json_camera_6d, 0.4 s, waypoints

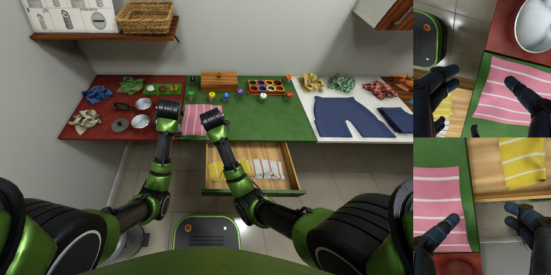R 20 -14 807, 0 50 86, 0 86 -50, 65, tips 0 -42 145, 12 40 147, -12 41 147. L -145 -49 791, 0 50 87, -15 -86 49, 66, tips 0 42 145, 12 -41 147, -12 -41 147. Base. Head 0 57. Camera 1565, 0 -54 -84
{"right": {"position": [0.020, -0.014, 0.807], "rotation": [1.000, 0.001, 0.001, 0.000, 0.863, -0.505], "gripper": 0.065, "thumb": [0.000, -0.042, 0.145], "index": [0.012, 0.040, 0.147], "middle": [-0.012, 0.041, 0.147]}, "left": {"position": [-0.145, -0.049, 0.791], "rotation": [-0.989, 0.129, -0.073, -0.148, -0.857, 0.493], "gripper": 0.066, "thumb": [0.000, 0.042, 0.145], "index": [0.012, -0.041, 0.147], "middle": [-0.012, -0.041, 0.147]}, "base": [0.000, 0.000, 0.000], "head": [0.001, 1.002]}

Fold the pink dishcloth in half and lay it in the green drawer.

{"right": {"position": [0.057, -0.171, 0.877], "rotation": [1.000, 0.001, 0.000, -0.001, 0.847, -0.532], "gripper": 0.066, "thumb": [0.000, -0.042, 0.145], "index": [0.012, 0.041, 0.147], "middle": [-0.012, 0.041, 0.147]}, "left": {"position": [-0.103, -0.174, 0.878], "rotation": [-0.999, 0.031, -0.025, -0.039, -0.845, 0.533], "gripper": 0.066, "thumb": [0.000, 0.042, 0.145], "index": [0.012, -0.041, 0.147], "middle": [-0.012, -0.041, 0.147]}, "base": [0.000, 0.000, 0.000], "head": [0.002, 1.003]}
